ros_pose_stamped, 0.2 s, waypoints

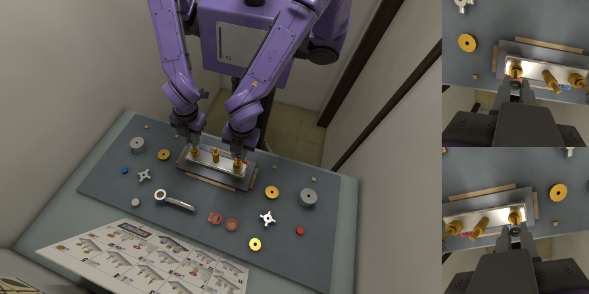R 446 -58 149, 0 0 -100, 2 -100 0, 20. L 442 103 148, 0 0 -100, 2 -100 0, 20. Base. Camera 798 199 744, -50 -22 -83, -38 92 -2
right_pose: {position: {x: 0.4460, y: -0.0577, z: 0.1490}, orientation: {x: 1.000, y: 0.011, z: -0.001, w: 0.000}}
right_gripper: {position: 0.0199}
left_pose: {position: {x: 0.4419, y: 0.1032, z: 0.1482}, orientation: {x: -1.000, y: -0.009, z: 0.001, w: 0.002}}
left_gripper: {position: 0.0200}
base: {forward: 0.0000, left: 0.0000, turn_left: 0.000}

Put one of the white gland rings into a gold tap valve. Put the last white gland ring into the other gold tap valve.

right_pose: {position: {x: 0.4461, y: -0.0577, z: 0.1289}, orientation: {x: 1.000, y: 0.011, z: 0.000, w: 0.000}}
right_gripper: {position: 0.0147}
left_pose: {position: {x: 0.4420, y: 0.1033, z: 0.1291}, orientation: {x: -1.000, y: -0.009, z: 0.000, w: 0.001}}
left_gripper: {position: 0.0147}
